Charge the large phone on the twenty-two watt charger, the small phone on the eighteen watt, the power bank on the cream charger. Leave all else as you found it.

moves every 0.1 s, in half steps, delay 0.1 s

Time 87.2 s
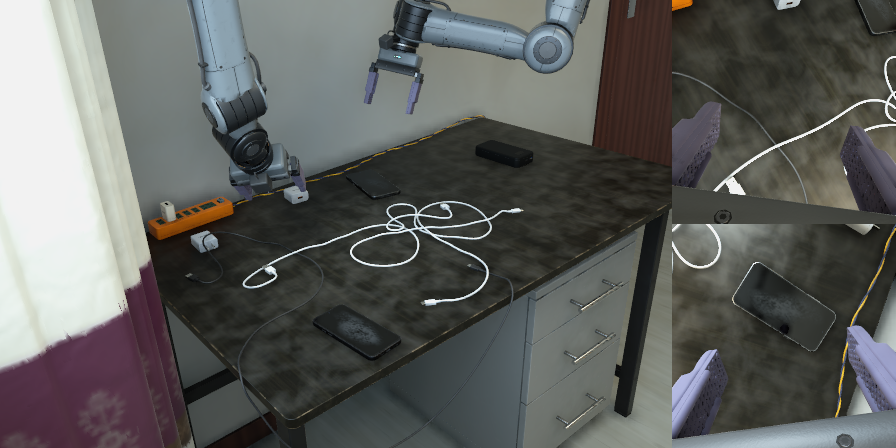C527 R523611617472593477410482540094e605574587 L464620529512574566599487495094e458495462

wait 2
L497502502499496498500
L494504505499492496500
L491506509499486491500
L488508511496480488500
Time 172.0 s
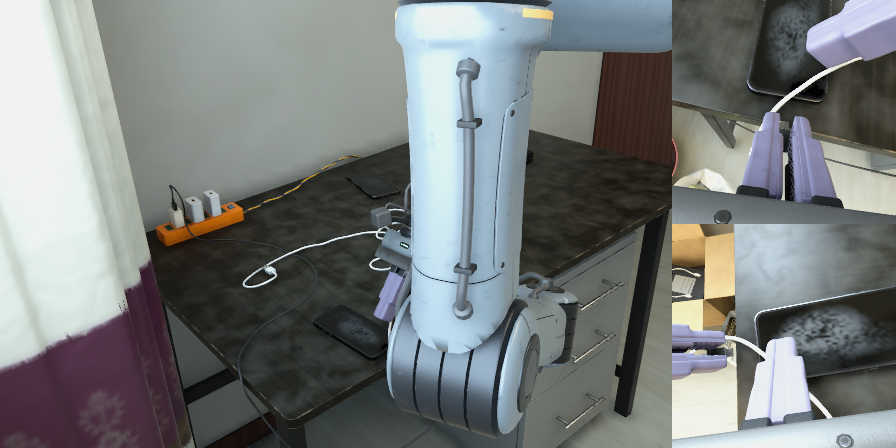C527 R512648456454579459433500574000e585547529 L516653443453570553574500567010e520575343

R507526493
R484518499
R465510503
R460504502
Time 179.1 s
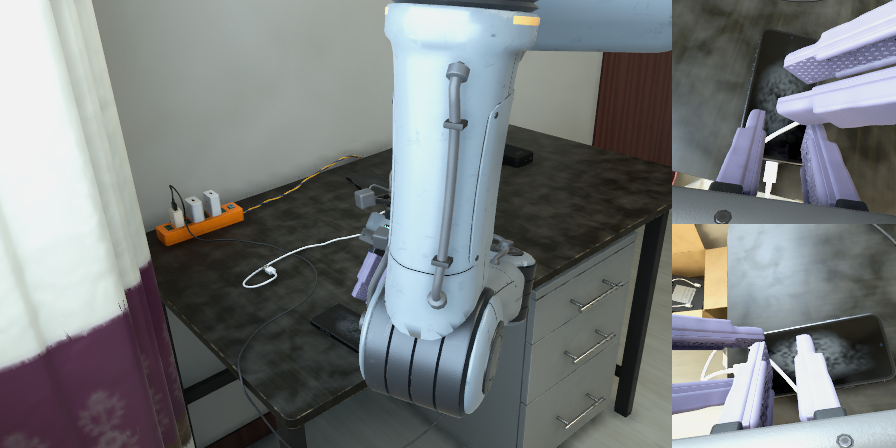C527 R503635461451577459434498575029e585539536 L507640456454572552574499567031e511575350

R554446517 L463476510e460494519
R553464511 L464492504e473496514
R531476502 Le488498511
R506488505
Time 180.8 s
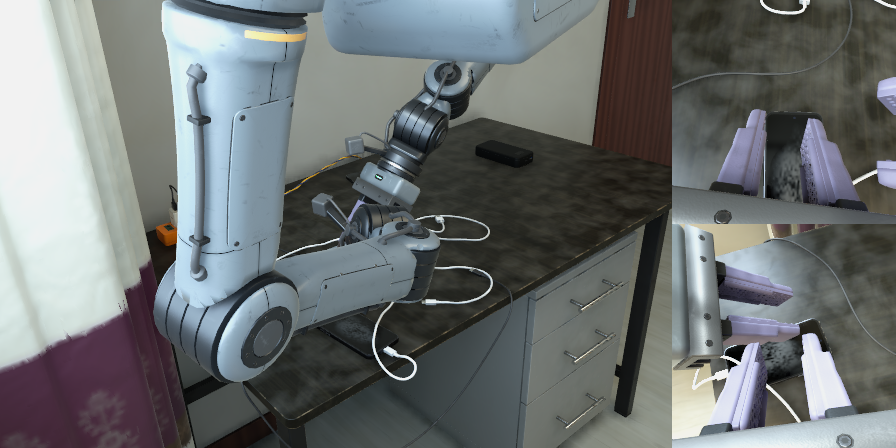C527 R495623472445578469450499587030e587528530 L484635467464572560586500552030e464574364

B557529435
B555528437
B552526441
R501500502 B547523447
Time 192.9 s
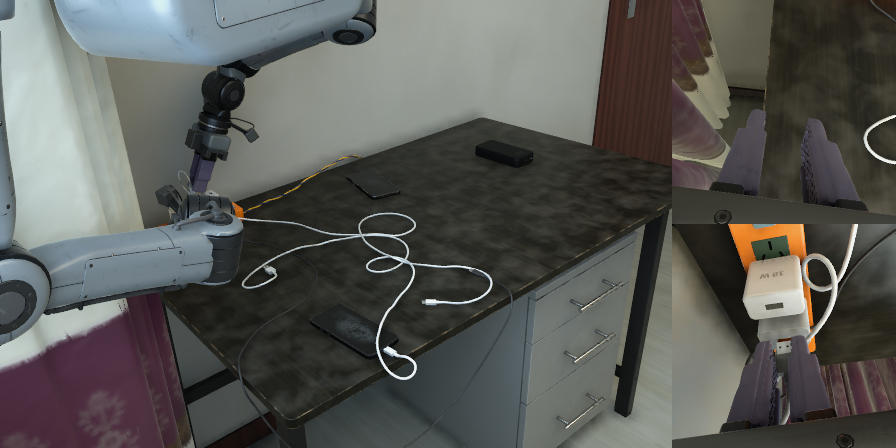C527 R416633564464592484557508418014e503544545 L428635481462572558584500555030e413574377

R499504498
R500506500
R502506499
R502502496
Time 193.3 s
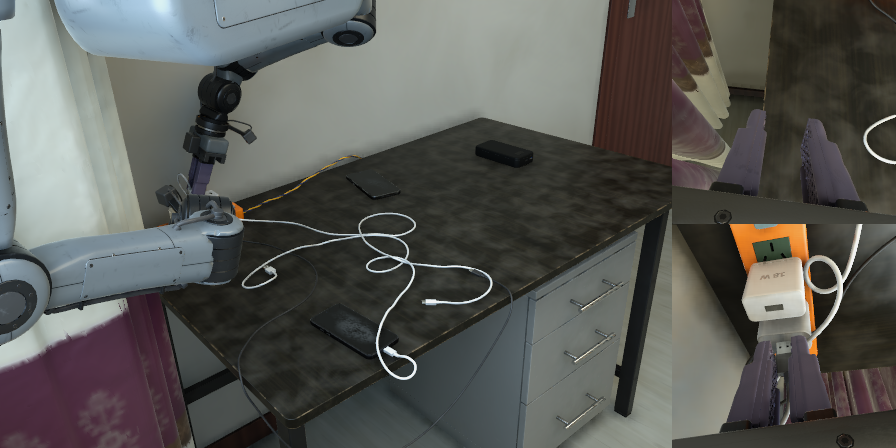C527 R416634564465592485557509418014e503544544 L428635481462572558584500555030e413574377

R501502494496500498500
R496504495492500496500
R496504498489500498500
R497504500485500503500
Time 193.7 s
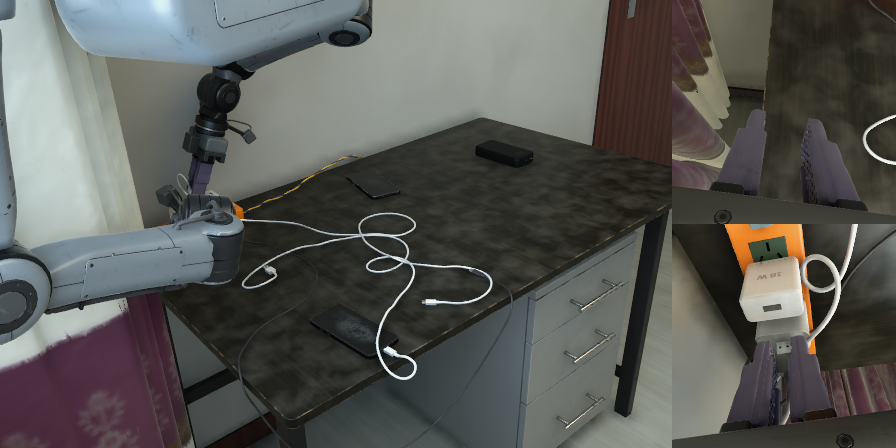C527 R415635563466592481557504418014e500544545 L428635481462572558584500555030e413574377

R500502500486500508500
R501502502488500511500
R502504503489500513500
R502504503491500511500
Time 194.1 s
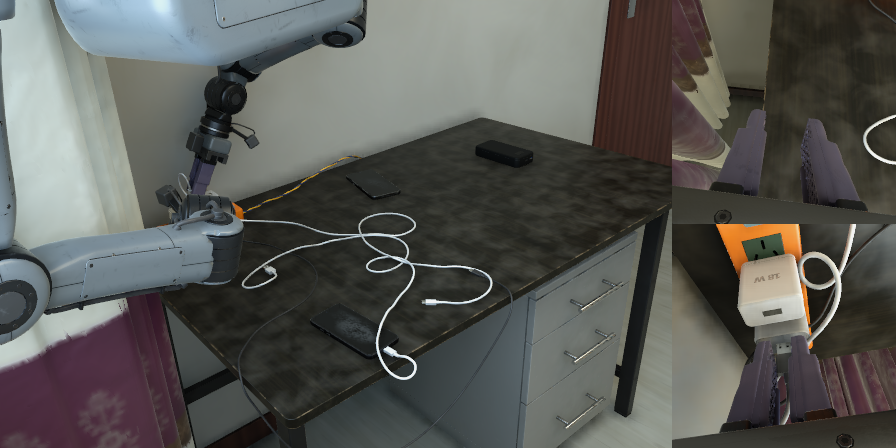C527 R415635564460587472557500418014e498545545 L428635481462572558584500555030e413574377

R502506503
hold
R501506502
R501506502502500499500
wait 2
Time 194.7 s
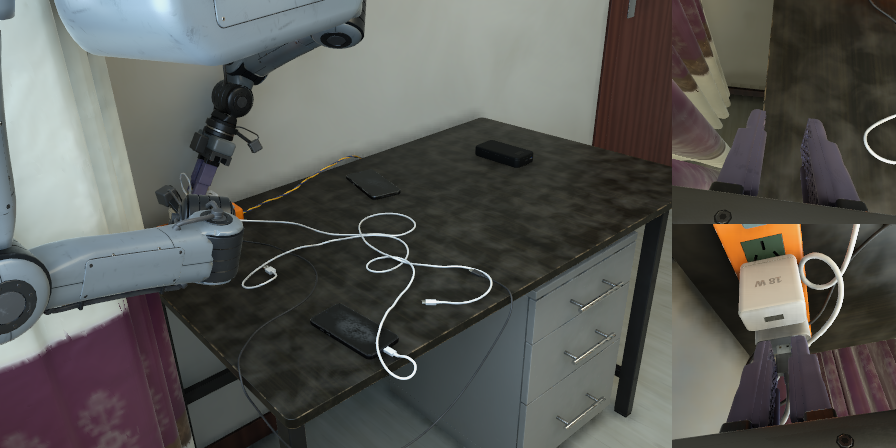C527 R415635564456584469558500418014e498545544 L428635481462572558584500555030e413574377

R504512499500500497500
R505520496501500494500
R508526494500500493500
R510530493500500493500
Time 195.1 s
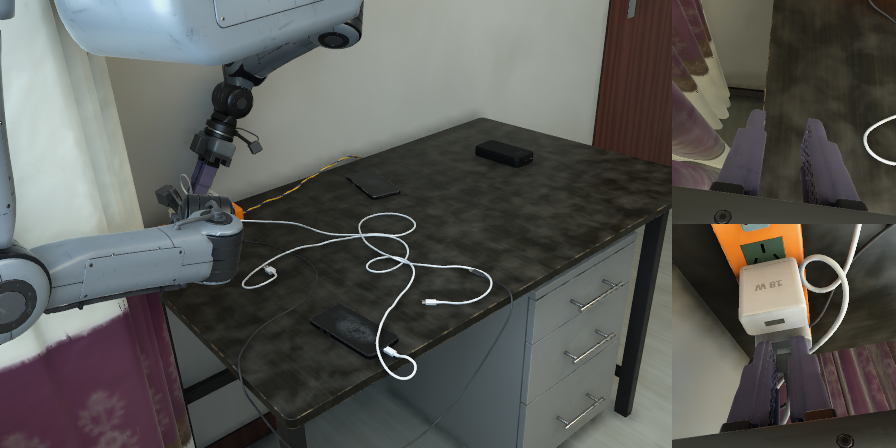C527 R415636564457584468558498418014e496545544 L428635481462572558584500555030e413574377

R510534493
R511536492503500490500
hold
hold
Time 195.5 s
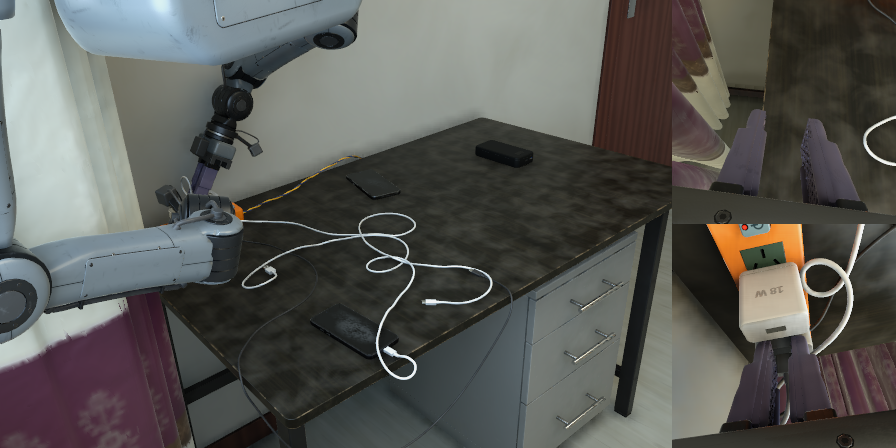C527 R415638564457584467558497419014e495545544 L428635482462572558584500555030e413574377

hold
R508518494504500495500
R505510496504502499500
R502504499504502499500
R500498500
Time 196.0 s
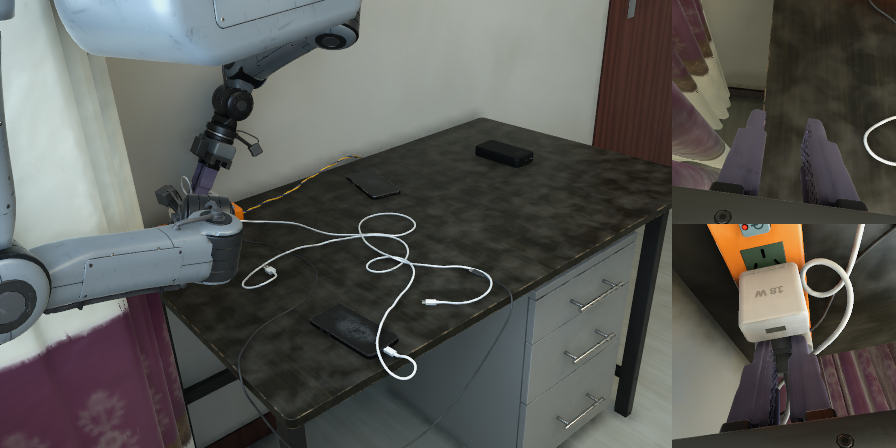C527 R416638564456584469557499418014e497546544 L428635481462572558584500555030e413574377

R500498500502500499500
hold
hold
R500498503500500500521
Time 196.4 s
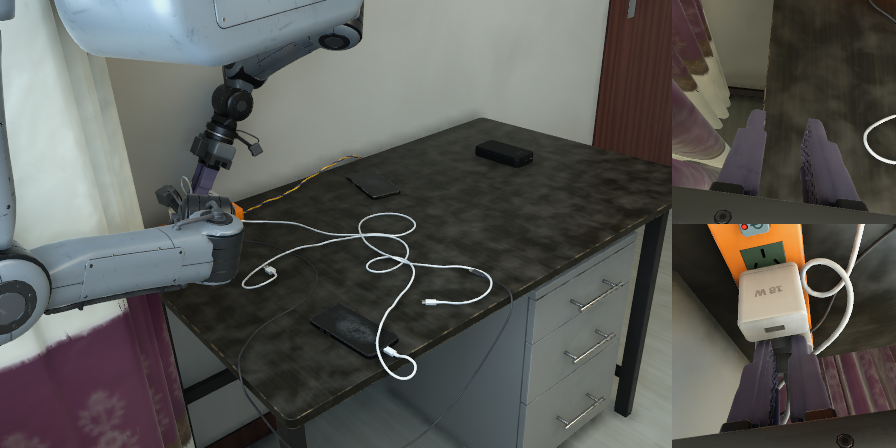C527 R416638564457585470557500418014e497545544 L428635481462572558584500555030e413574377

hold
hold
hold
R500498500
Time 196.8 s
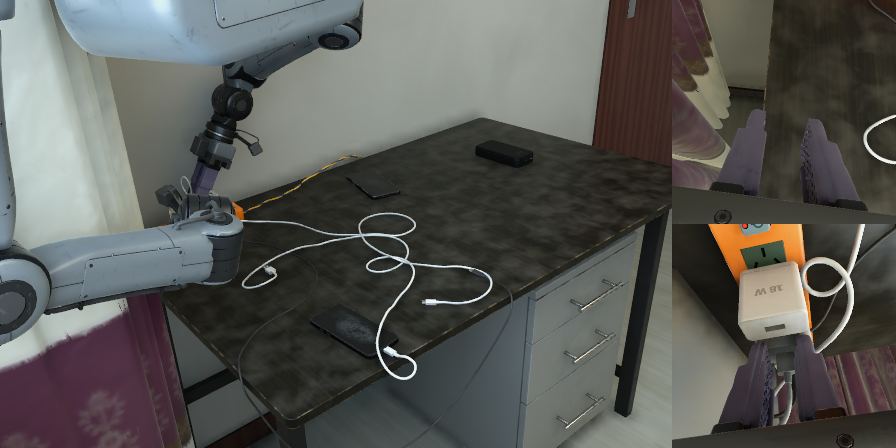C527 R415637564457585470557500418035e497545544 L428635481462572558584500555030e413574377

hold
hold
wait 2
R508482504
R514460505
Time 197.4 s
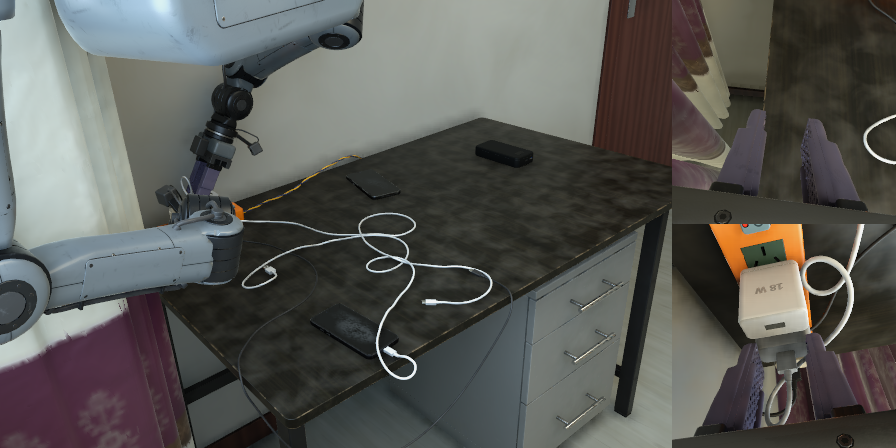C527 R416636564457585470557500418035e498545545 L428635481462572558584500555030e413574377

R524440495
R532428477
R539436452
R539452430
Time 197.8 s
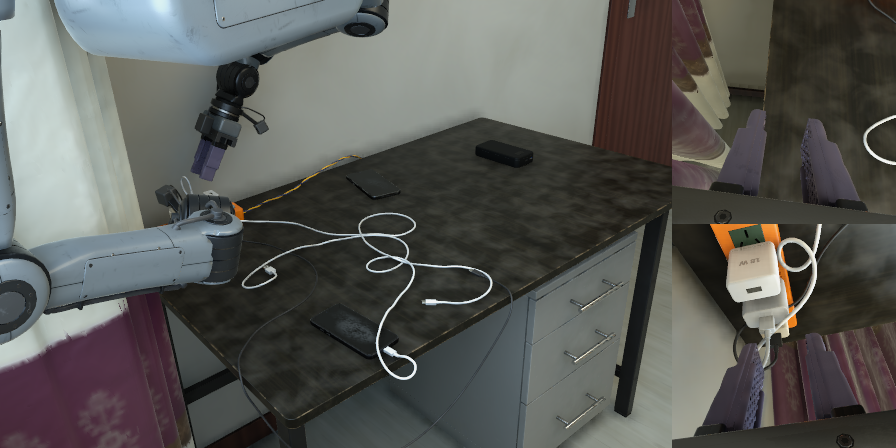C527 R423622560457585470557500418035e513540546 L428635481462572558584500555030e413574377

R538458419
R537460422
R529468437
R522476455
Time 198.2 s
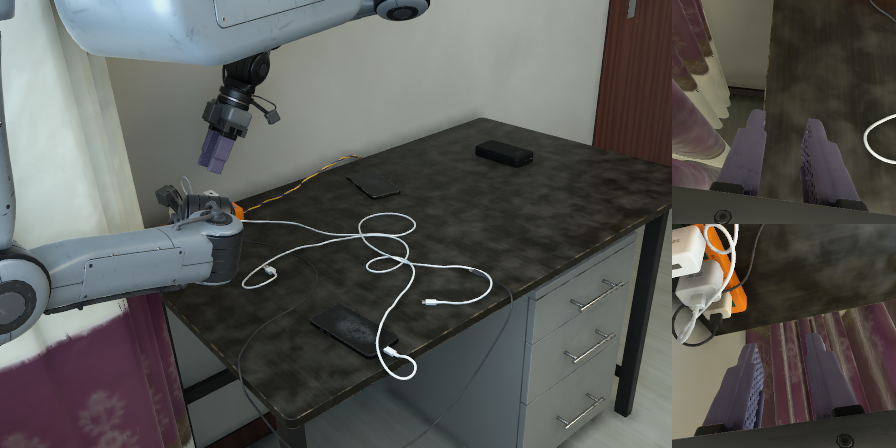C527 R430614545457585470557500418035e526535545 L428635481462572558584500555030e413574377

R512486472
R505492486
hold
hold
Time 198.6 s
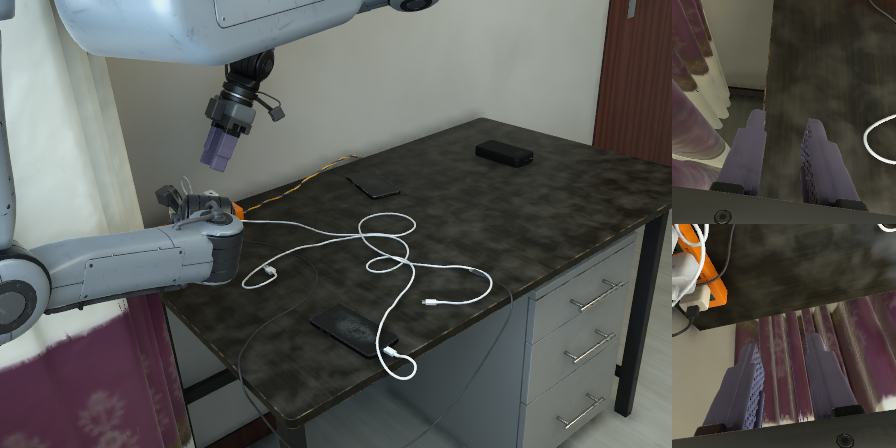C527 R432611539457585470557500418035e531531544 L428635481462572558584500555030e413574377

hold
B496501499
B486503496
B473506491
B460509487
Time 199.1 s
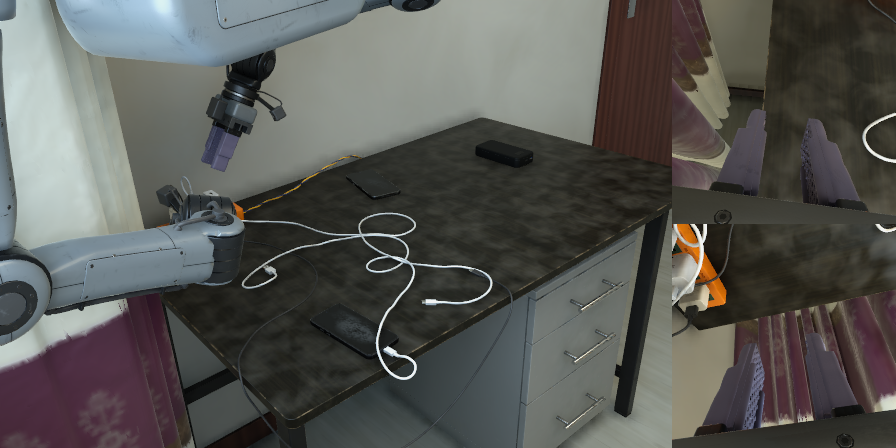C527 R434610539457585470557500418035e534531542 L429635480462572558584500554030e414574375

B450511484
B444512483
B444513483
B448512484
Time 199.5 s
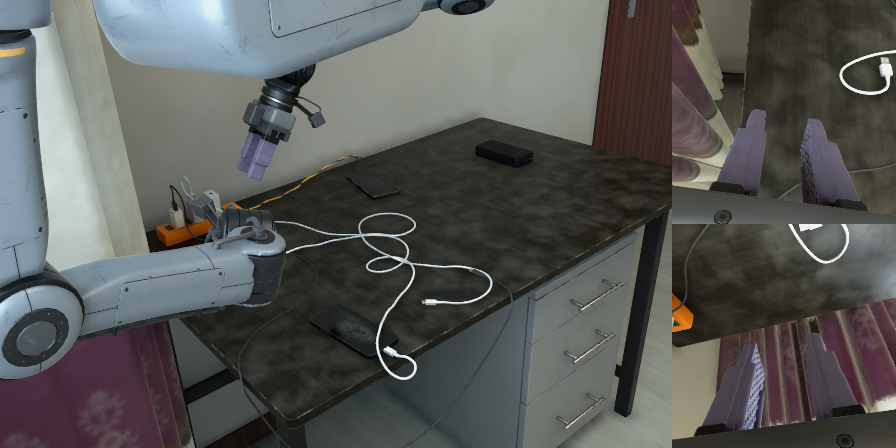C527 R458611522455585472553500415035e560531519 L451635464465572560587500550030e431574359

B455510486
B466508489
B480505493
hold
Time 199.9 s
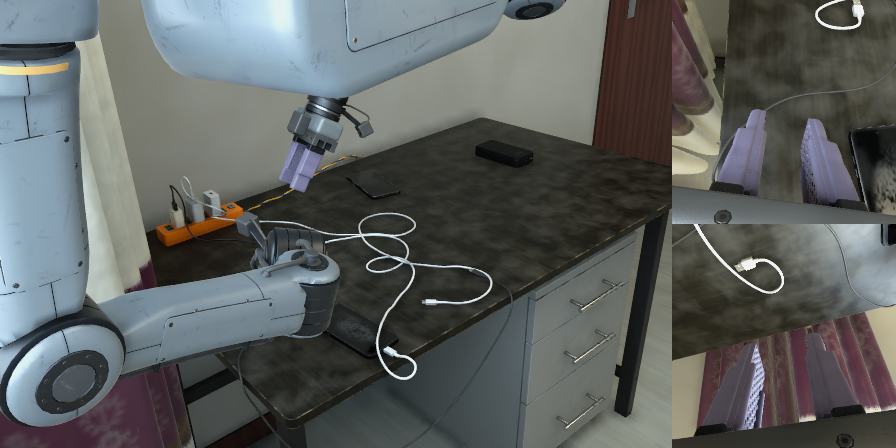C527 R476611509454585474549500413035e575531504 L466636451468572561589500546030e440574349

hold
hold
hold
hold
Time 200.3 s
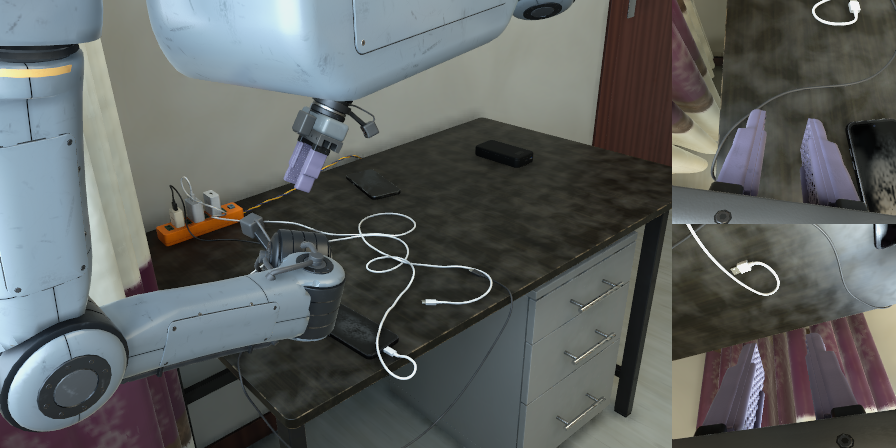C527 R475611509454585474549500413035e574531504 L465635452468572562589500546030e440574349

hold
hold
R497510500513490498500
R497522500528478495500
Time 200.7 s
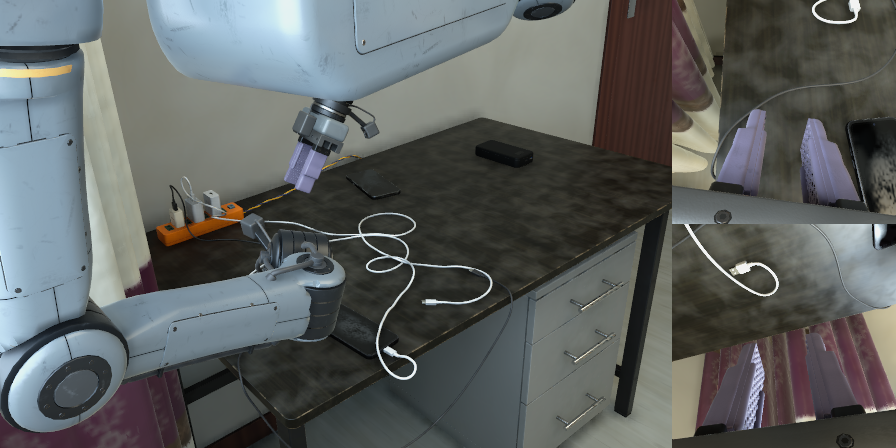C527 R476611509455586475550501413035e574532504 L466635451468572562589500546030e440574349

R492530499541468492500
R490536500550462491500
R491538501553458489500
R491538501553458489500
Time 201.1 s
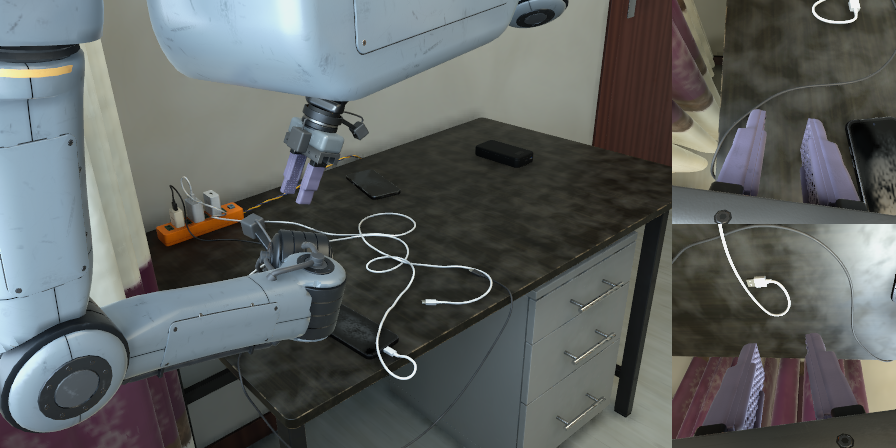C527 R474618509464593494571523433035e570536504 L466635451468572562589500546030e440574349

R487536502553458491500
R486536501553458491500
R487534502555460490500
R488532501553460491500
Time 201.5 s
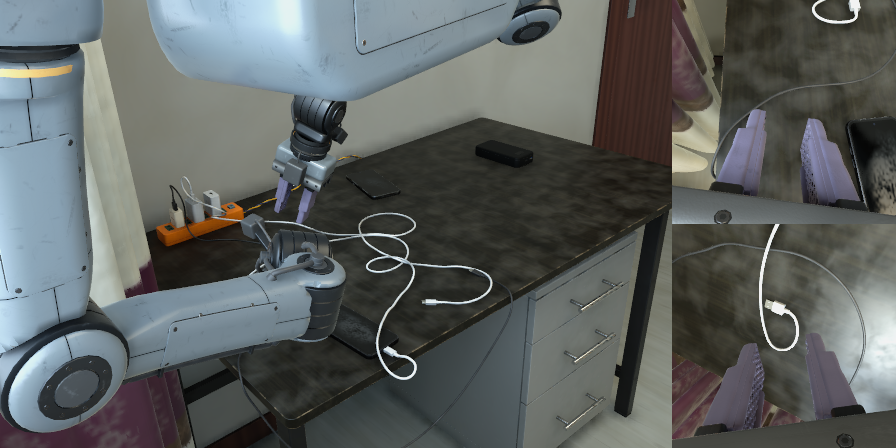C527 R471626510469593518587536467035e568540502 L466635451468572562589500546030e440574349

R488530501549462492500
R490528503546466492500
R488526501546466492500
R488526501549464492500
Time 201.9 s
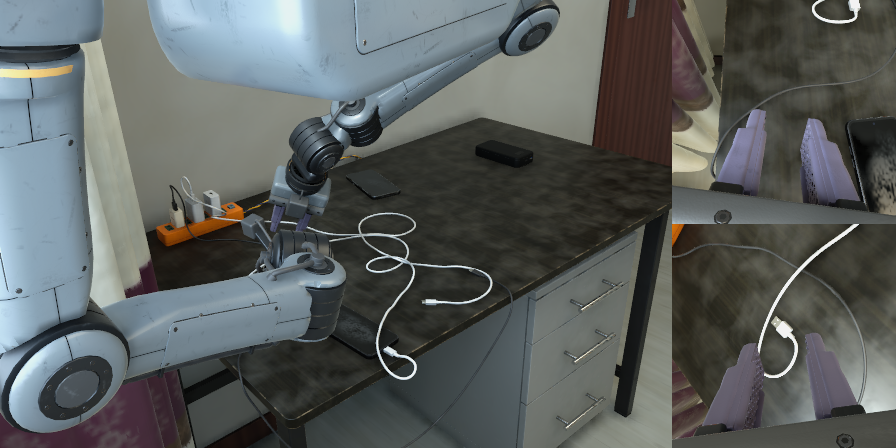C527 R468633509465583544594533512035e563544501 L466635451468572562589500546030e440574349

R487526502550462494500
R484528502551460493500
R483526500553460491500
R483520497544466493500
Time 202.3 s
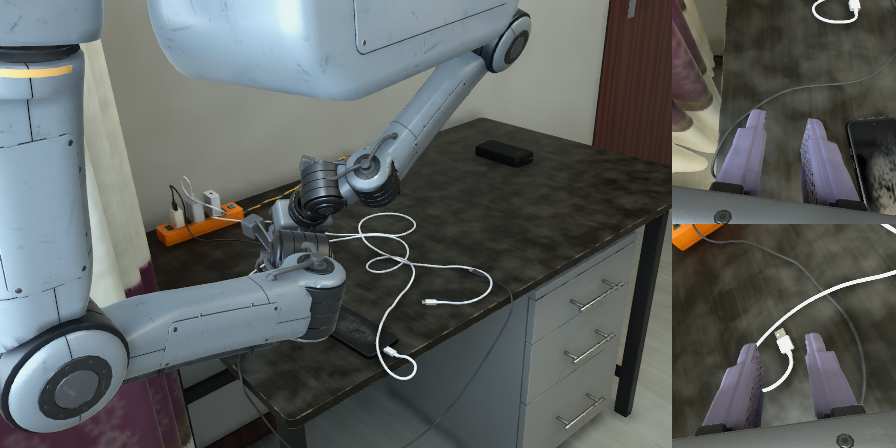C527 R465639509455565560586516548035e552552498 L466635451468572562589500546030e440574349

R488514497534476495500
R493508500520486498500
R497506500510492497500
hold
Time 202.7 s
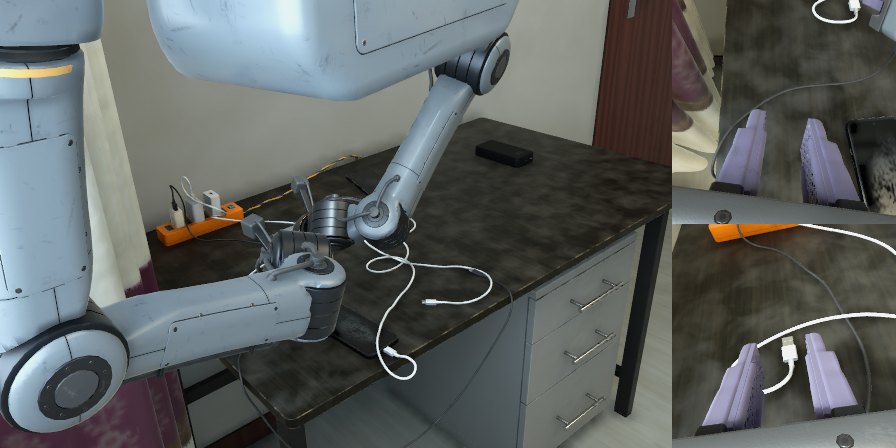C527 R463642509446553565578501563035e548556495 L466635451468572562589500546030e440574349

hold
R491512511
R482526523
R477534529498500501500
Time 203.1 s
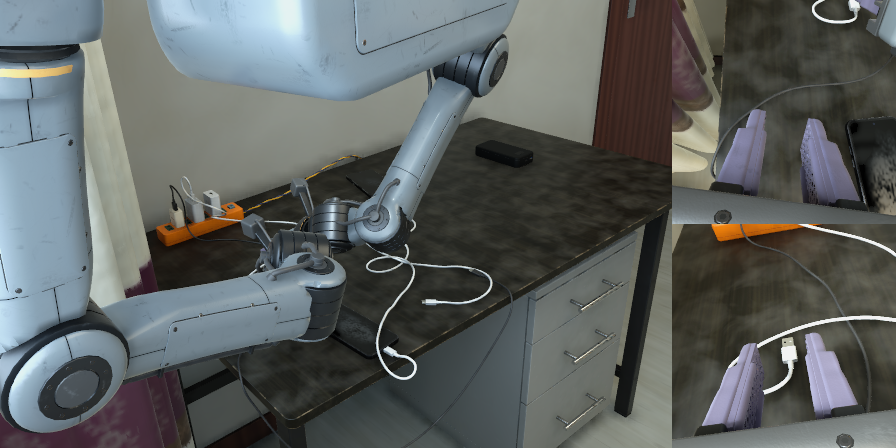C527 R462644511446553565577500564035e546557494 L466635451468572562589500546030e440574349

R479538525
R487534517
R496526505
R500518500
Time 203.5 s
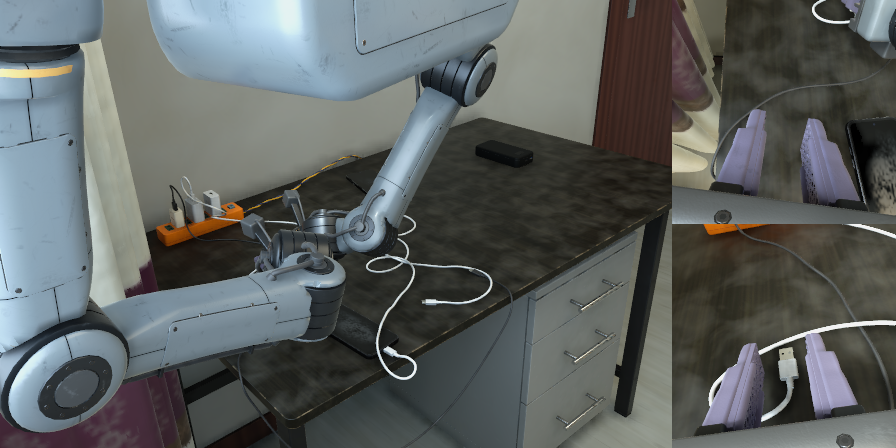C527 R458651515446553565577500564035e543559492 L466635451468572562589500546030e440574349

R500512500
hold
hold
hold
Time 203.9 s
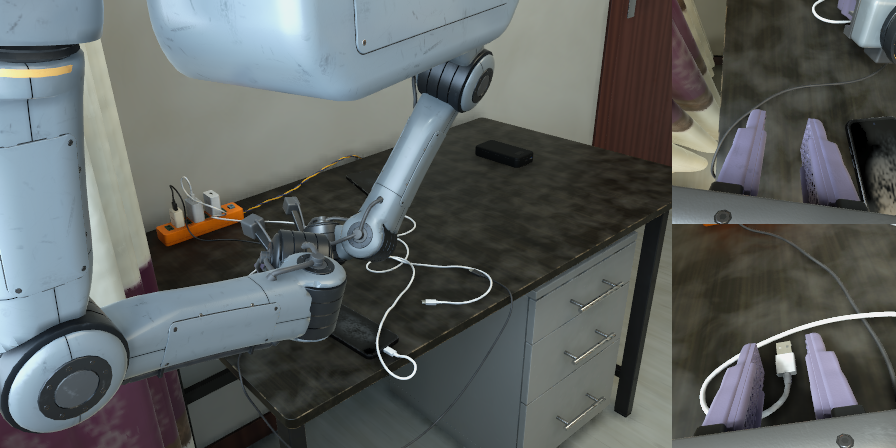C527 R458654515446553565577500564035e541560491 L466635451468572562589500546030e440574349

R500500500500500500465
hold
hold
hold
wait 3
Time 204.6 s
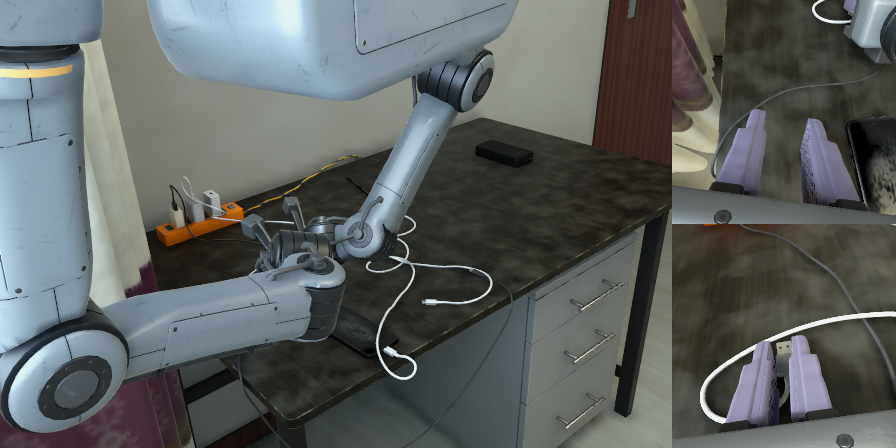C527 R458654515446553565577500564014e541560491 L466635451468572562589500546030e440574349

hold
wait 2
R507486490
R514466482
R512436489
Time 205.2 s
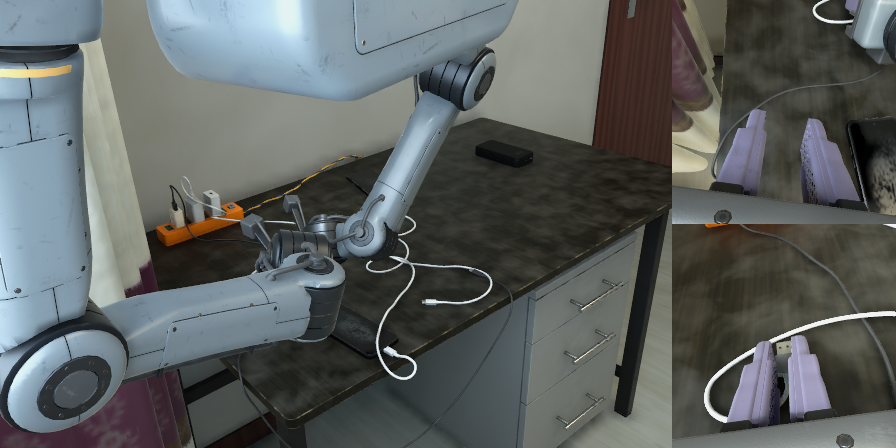C527 R459650513446553565577500564014e544559492 L465635451468572562589500546030e440574349

R503412498e527458545
R500418503
R500440503
R500464500
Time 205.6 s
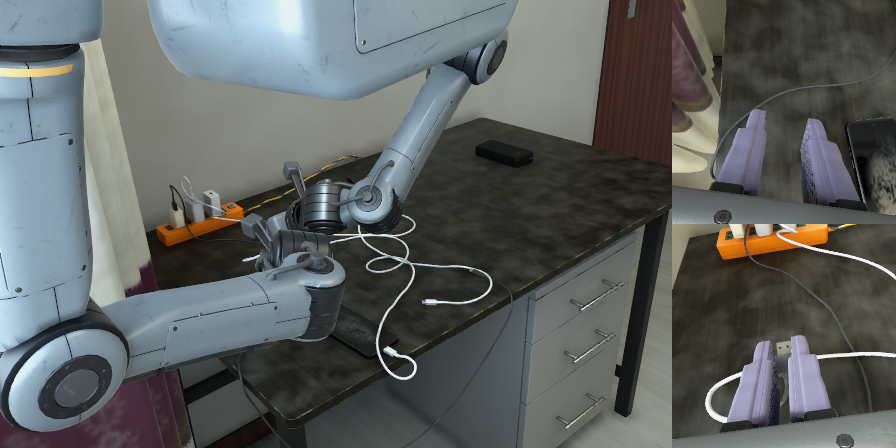C527 R460634513446553565577501564014e549551500 L466635452468572562589500546030e440574349

R500482500
hold
R498498501
hold
hold
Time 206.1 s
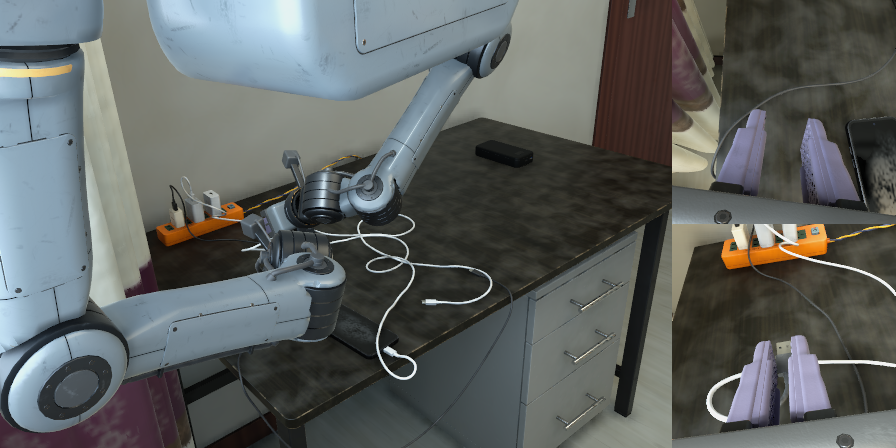C527 R460631513446553565577500564014e550550501 L466635451468572562589500546030e440574349

B502497503
B506487512
B512474524
B519462535
B524454543
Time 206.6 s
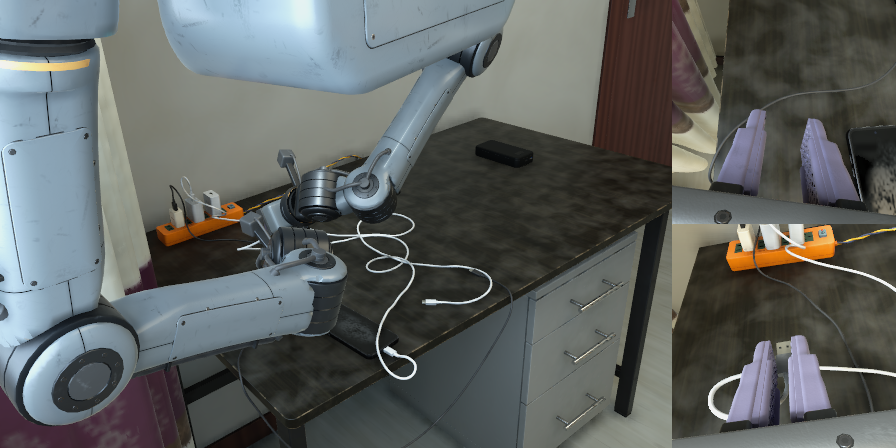C527 R455632518443553562574501568014e544550515 L464635457465572560586500551030e445574356

B526449548
B526449548
B524452545
B521459539
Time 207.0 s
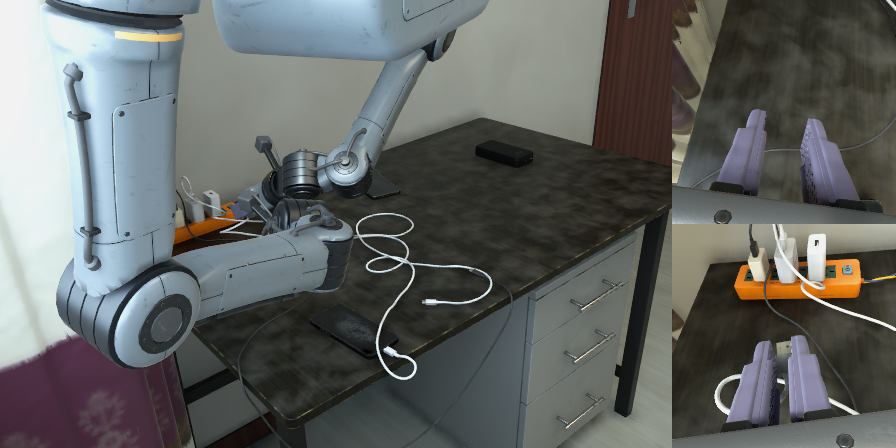C527 R441631536434553553563500578014e529550544 L458635476457572554578500563030e454574373

B516469530
B509482518
B503494506
hold
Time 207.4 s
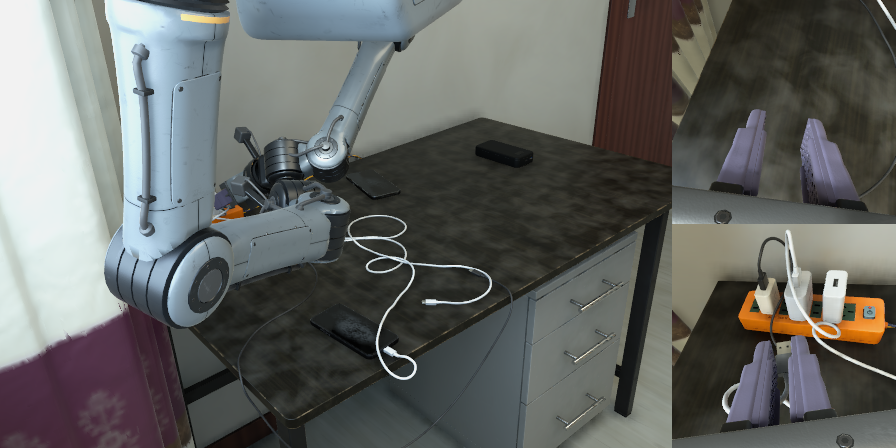C527 R431631544430553548557500582014e521550556 L454635486452572551573500569030e457574380

hold
hold
hold
hold
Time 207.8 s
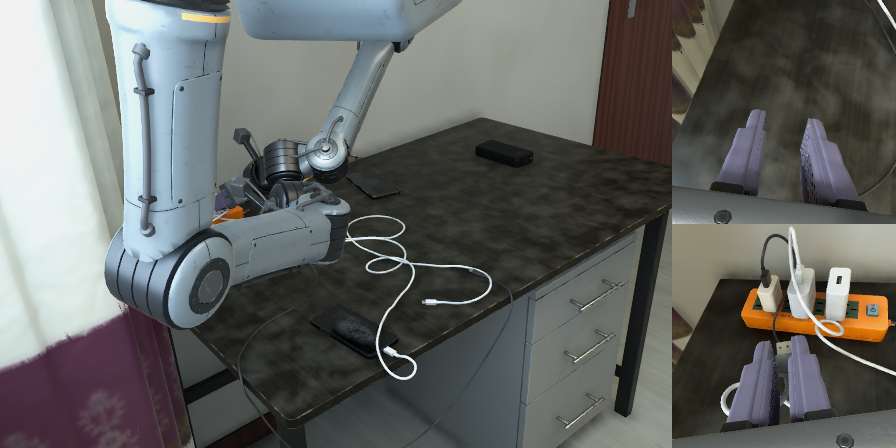C527 R432631543430553548557500582014e522550555 L454635485452572551573500568030e457574380

hold
R500498510487510499500
R501496522473524500500
R502494530458534500500
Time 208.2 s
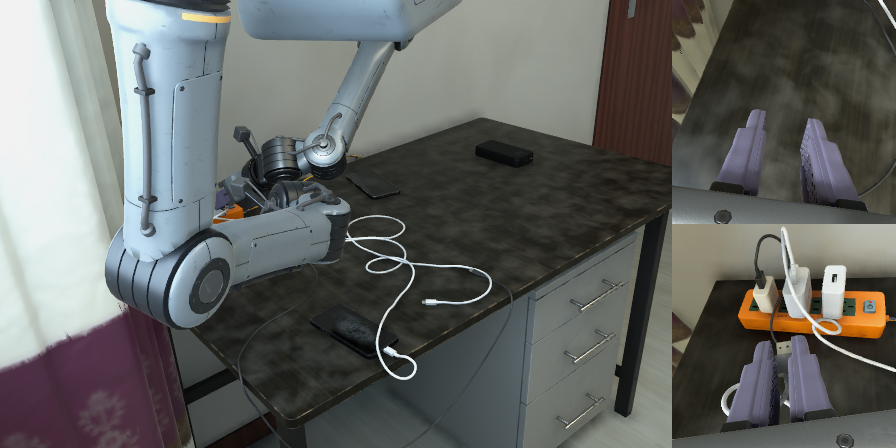C527 R432631545434558549564508576014e523548557 L454635485452572551573500568030e457574380

R502492533448540500500
R500490534447540499500
R501490532450540499500
R502492530450540499500
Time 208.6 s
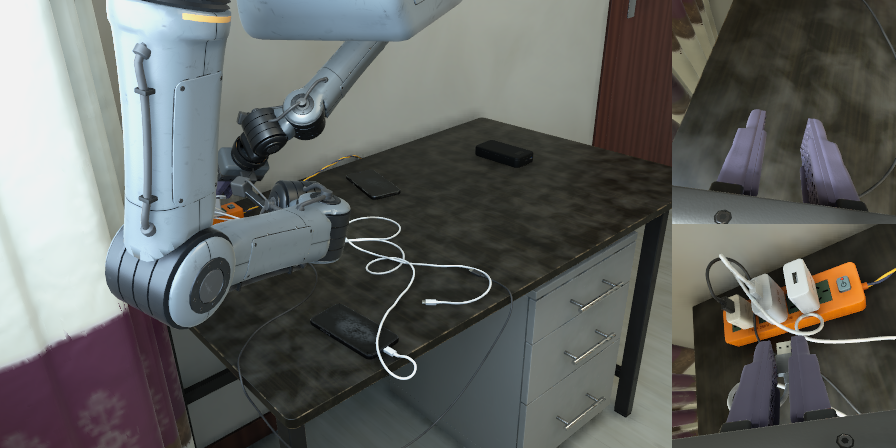C527 R432629553448575541583532545014e530541563 L454635485452572551573500568030e457574380

R502492530447540499500
R502490533446542500500
R502490533444544498500
R502490530444544498500
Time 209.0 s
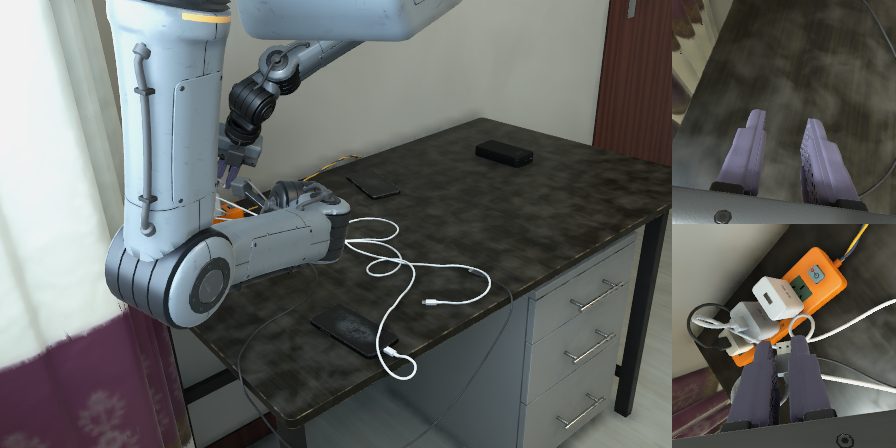C527 R432627559457587526590542508014e533540563 L454635485452572551573500568030e457574380

R499488530444544498500
R498486531444544498500
R497484530444544498500
R497484530447544499500
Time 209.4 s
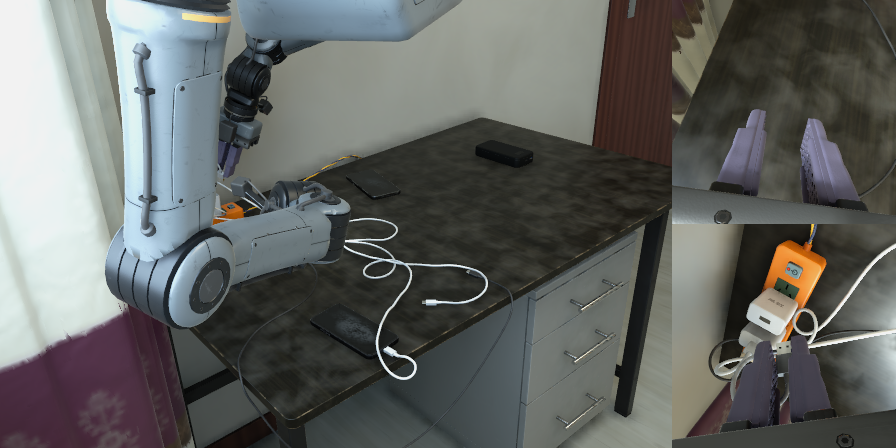C527 R432624567463593497583532455014e530540563 L454635485452572551573500568030e457574380

R495484531447544499500
R491492529446542500500
R487500527448542500500
R485520513466530500500
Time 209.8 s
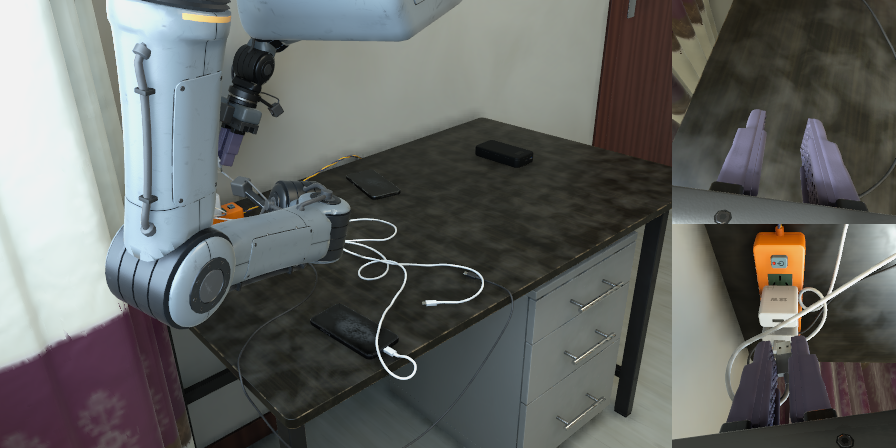C527 R430622572459588475566509425014e525541563 L454635485452572551573500568030e457574380

R484540499486512501500
R487540492
R492524496
R498510501502500499500
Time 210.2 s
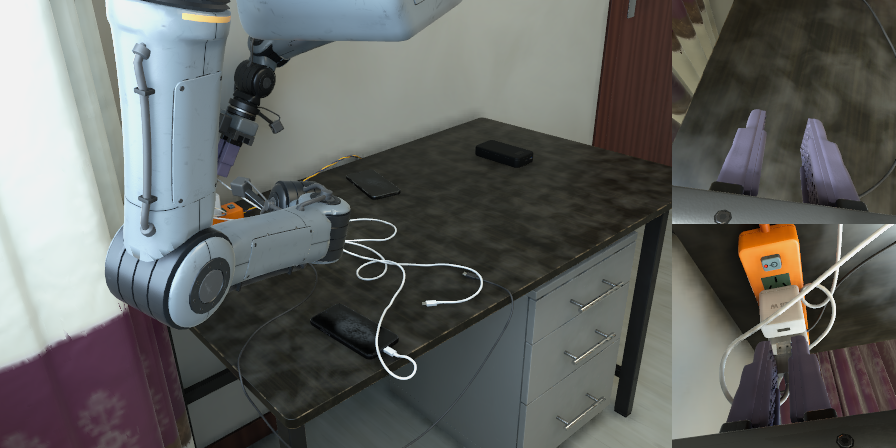C527 R427629572457585469558500419014e518545560 L454635485452572551573500568030e457574380

hold
hold
R494506495509500496500
R490512490516502491500
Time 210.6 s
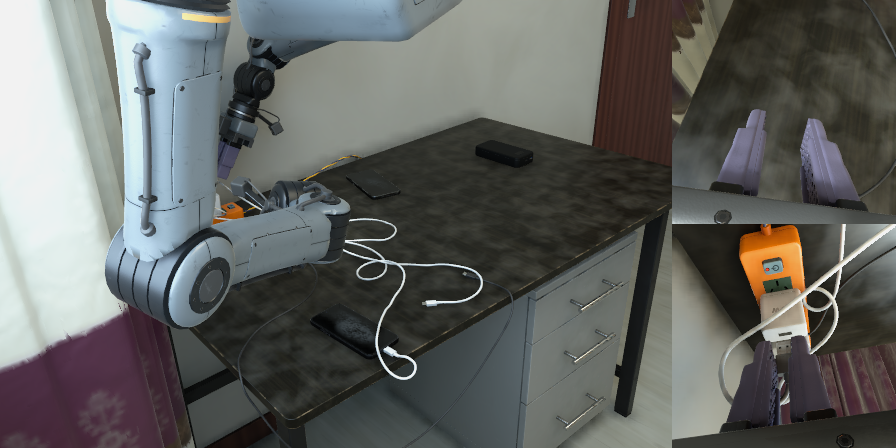C527 R427630572458586472558502419014e517545560 L454635485452572551573500568030e457574380

R486514488519502489500
R489514491520502490500
R492508496515500494500
R498504497506500495500
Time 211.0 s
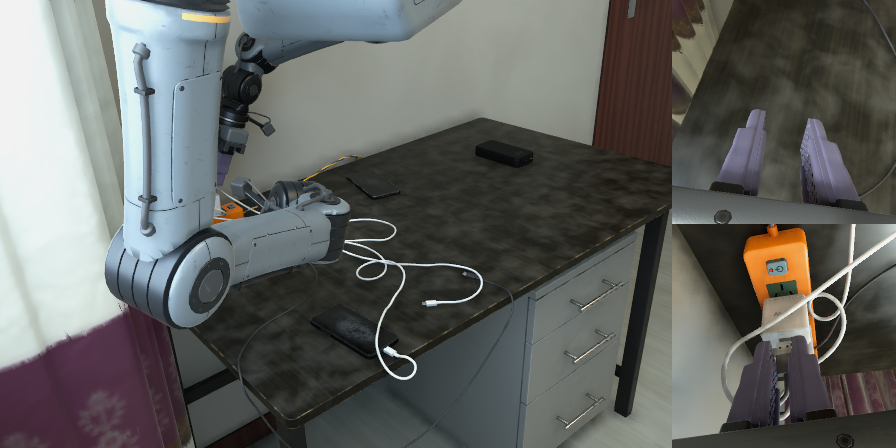C527 R425633570464592484558508419014e516547559 L454635485452572551573500568030e457574380

R499504498
R499506498
R500506497
R502502496
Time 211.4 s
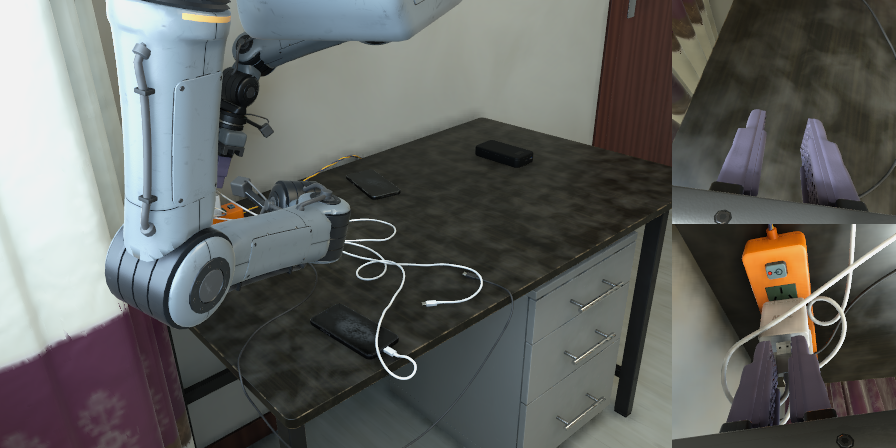C527 R424634570465592485558508419014e516547558 L454635485452572551573500568030e457574380

R499500496499500498500
R496502495493500497500
R496502498487500499500
R500502503484498502500
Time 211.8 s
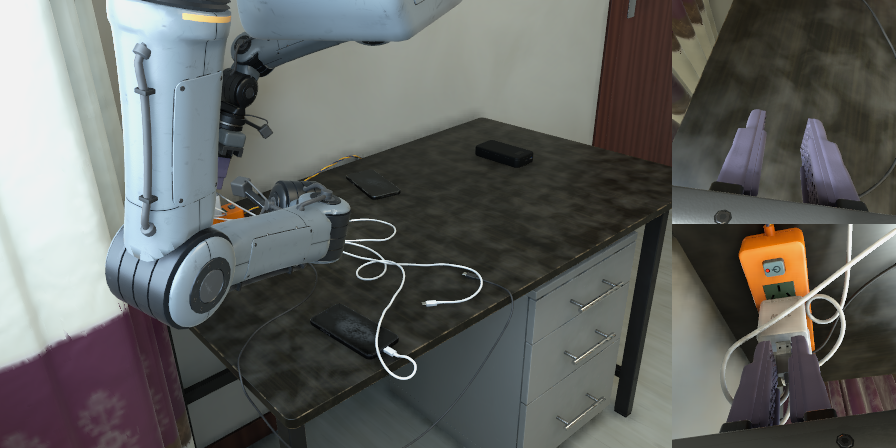C527 R424634569466592480558504418014e513547558 L454635485452572551573500568030e457574380

R501504504486498508500
R501502502488500511500
R502502503489502513500
R502504503491500511500
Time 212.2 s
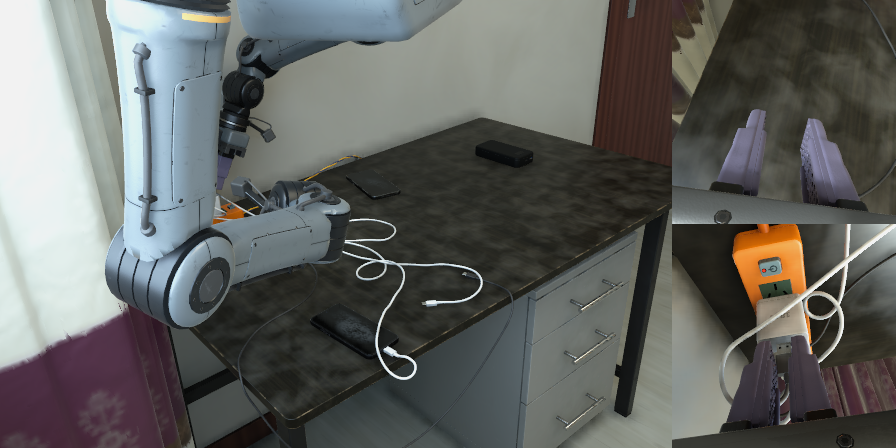C527 R424634570460587472558500419014e512547558 L454635485452572551573500568030e457574380

R502504503
R501506502
hold
hold
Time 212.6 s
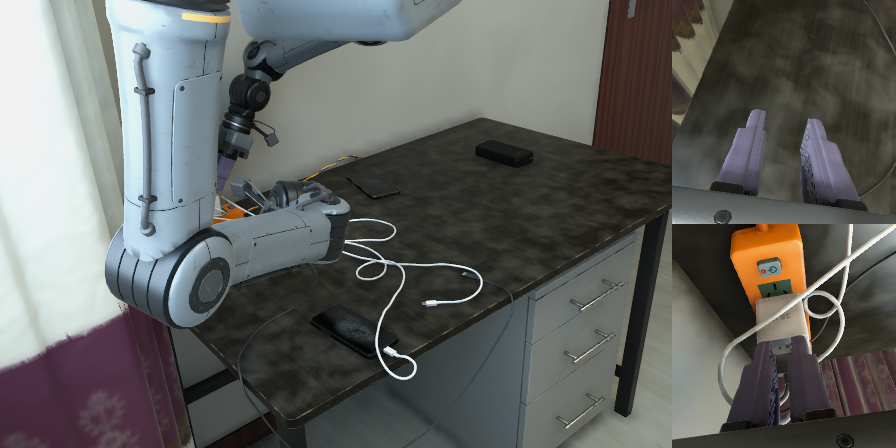C527 R424635570457585469558500419014e513547558 L454635485452572551573500568030e457574380

R503512498500500497500
R506520495499500496500
R508524494501500494500
R510528493501500492500
R511532492
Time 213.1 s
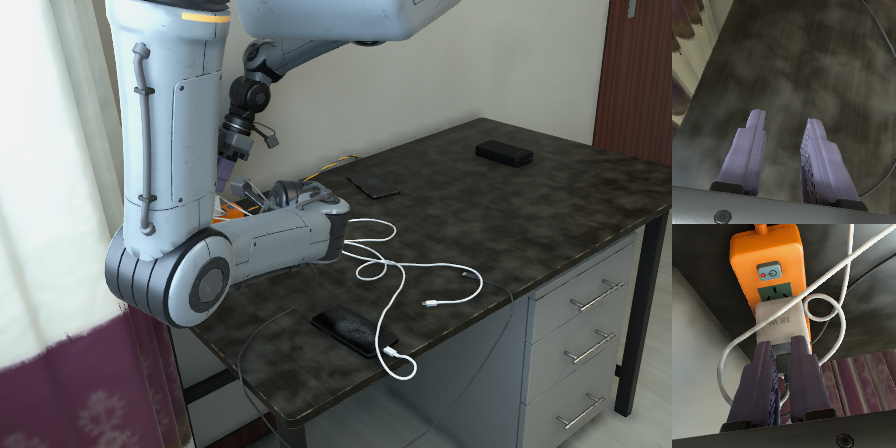C527 R424636570457585468558499419014e511547557 L454635486452572551573500568030e457574380

R511532492
hold
R513530491501500492500
hold
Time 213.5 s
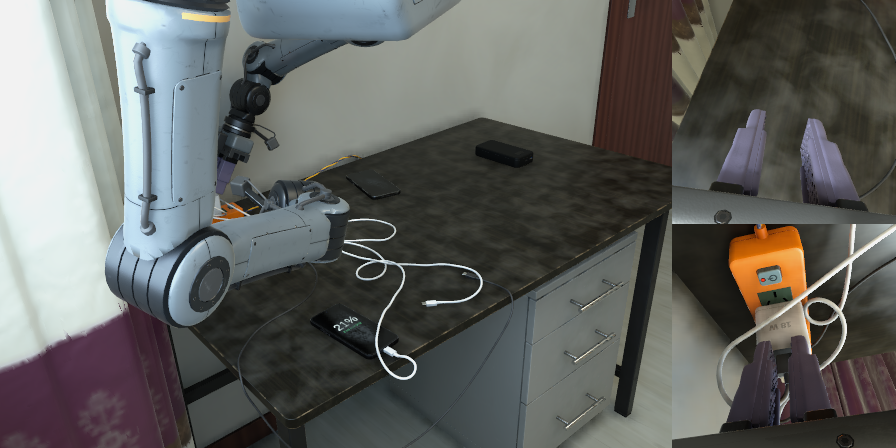C527 R424637570457584467558498419014e511547557 L454635486452572551573500568030e457574380

hold
R508520494504500495500
R504510495506500498500
R502504496504502499500
